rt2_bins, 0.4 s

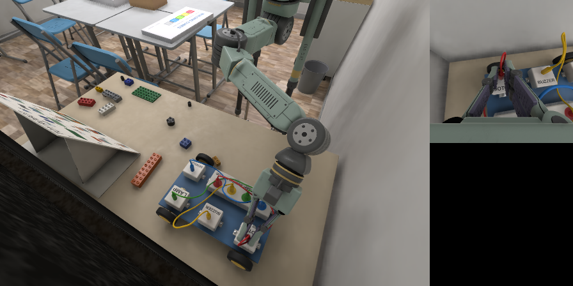R 991 155 885, 70 -17 -70, -24 -97 0, 11. Camera 1122 130 1357, -56 -25 -79, -41 91 0

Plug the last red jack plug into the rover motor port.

0 127 128 126 129 129 127 251
